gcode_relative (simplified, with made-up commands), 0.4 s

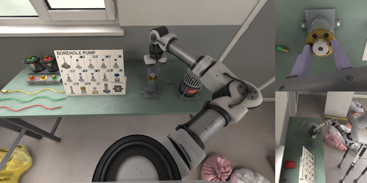R 723 -100 177, 0 1 -100, -19 98 0, 37. Base. Camera 246 -1 596, 63 -1 -77, -2 -100 0

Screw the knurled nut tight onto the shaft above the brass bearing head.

G91 G1 X0.0 Y0.0 Z0.0 A0.0 B0.0 C0.0 S0.1
